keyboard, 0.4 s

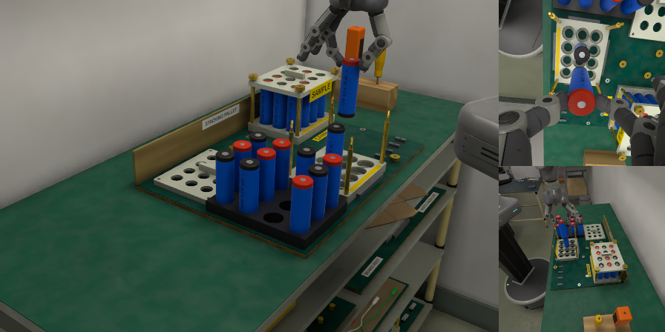R 219 341 1170, -3 100 2, -85 -3 52, 30, tips 0 -28 175, 30 98 175, 0 25 177, -30 99 175. Base. Camera 623, 1 45 89, 100 -2 0

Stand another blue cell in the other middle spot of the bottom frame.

> a1 f33 q1 x14
